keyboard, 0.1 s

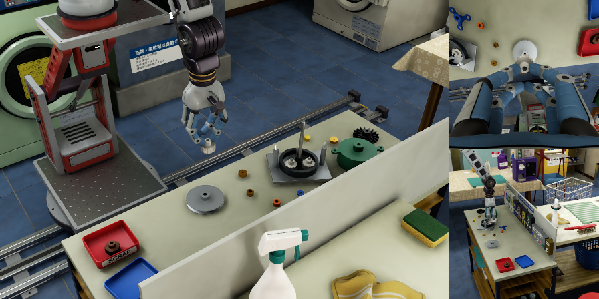R -46 692 950, 1 100 0, -87 1 -49, 12, tips 18 -13 146, 18 15 146, -18 6 146, -18 -6 146. Base. Camera 911, 0 61 79, 100 0 0

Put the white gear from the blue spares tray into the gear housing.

> x12 B 0 30 0.0
